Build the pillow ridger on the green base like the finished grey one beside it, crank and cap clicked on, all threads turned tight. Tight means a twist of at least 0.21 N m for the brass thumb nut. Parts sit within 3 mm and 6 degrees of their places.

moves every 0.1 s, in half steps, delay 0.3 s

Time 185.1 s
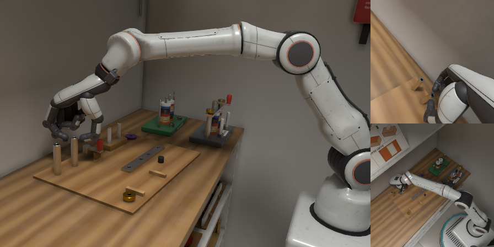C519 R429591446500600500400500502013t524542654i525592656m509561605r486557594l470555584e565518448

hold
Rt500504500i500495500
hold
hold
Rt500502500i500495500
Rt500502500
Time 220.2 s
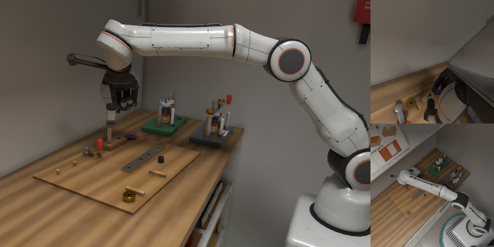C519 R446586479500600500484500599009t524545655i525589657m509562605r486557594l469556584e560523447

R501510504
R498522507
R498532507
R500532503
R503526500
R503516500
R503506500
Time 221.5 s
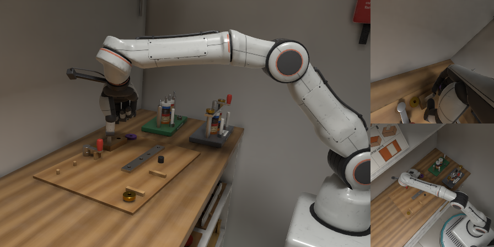C519 R445595479500600500484500599009t524545655i525589657m509562605r486557594l469556584e559524447

Rt500502500i501495500
Rt500502500i501495500
Rt500503500i500495500
Rt500500499i500499499
Rt500503498i500497498m500500498r500500498l501500498
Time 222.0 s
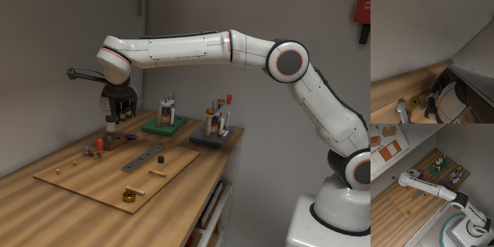C519 R445595479500600500484500599001t524550655i526582657m509562605r486557594l469556584e559524447

Rt501506496i501494496m500500495r500500496l501501496
R501496501i501493496r500500496
R501480501t501507497i501493497m500500495r500500496l501501496
R504462502m500500496r500500496l501501497
R509452510m500500496r500500496l500501497
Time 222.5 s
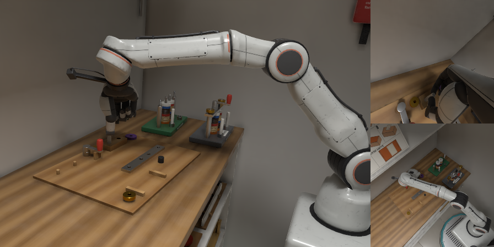C519 R445595479500600500484500599000t525551654i526580656m509562602r486557591l470556582e559524447

R517454522m500500496r500501496l500501497
R531452544m500500496r499501496l500501497
R546450564m500500496r499501496l500501497
R555448577m500500496r499501496l500501497
R556450578
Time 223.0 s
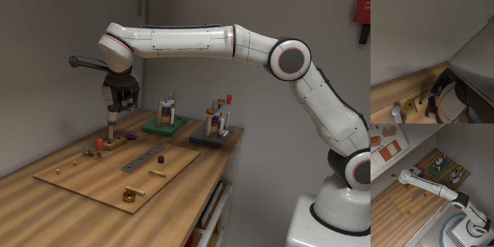C519 R447586482500600500484500599000t525551654i526579656m509562596r486557585l470558577e561522448

R556454578m500501497r500502498l500501498
R556454581
R559458581
R559460581m500501500r499502499
R559464581
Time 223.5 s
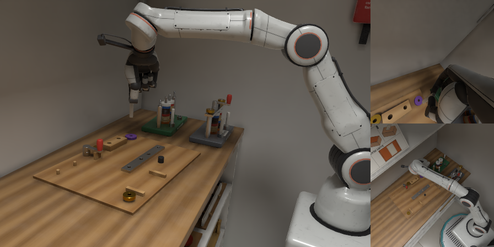C519 R460573502500600500484500599000t525551654i526579656m509563590r486559580l469559573e573513454

R560468586
R560474586
R561480587500498500500
R562492584
R561504587
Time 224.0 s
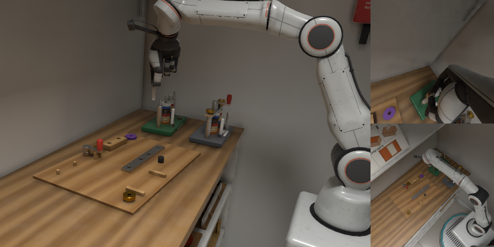C519 R476563524500600499484501599000t525551654i526579656m509564589r485561579l469560572e584508459

R559524581
R555544574503500500500
R545564559
R534578545
R518574524
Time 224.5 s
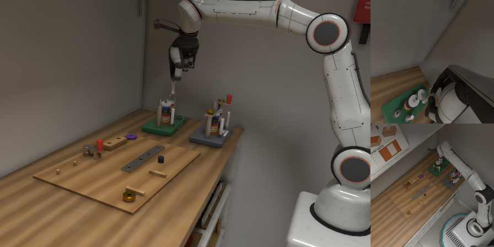C519 R492563549500600499483501598000t525551654i526579656m509564589r485561579l469560572e591506465

R509562510
R504540502
R501522499
R501508499
hold
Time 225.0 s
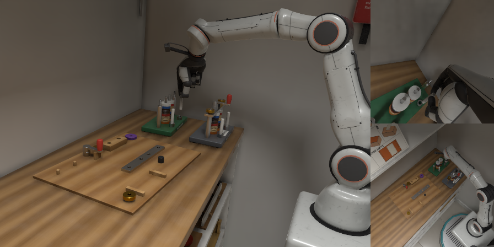C519 R499582560500600499482501598000t525551654i526579656m509564589r485561579l469560572e593506467

hold
hold
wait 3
R500504497504500502500
R500508497508500503500
R500508497508500503500
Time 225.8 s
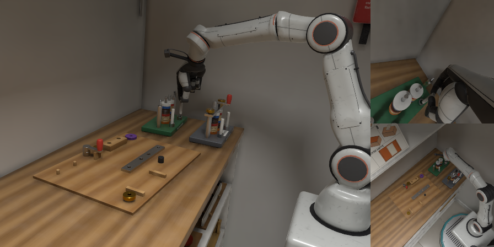C519 R499585560500600500483500598000t525551654i526579656m509564589r485561579l469560572e593506467

R501504499
R501504499501500501500t500506498i501493496
R501506499
R501504499
R503504500
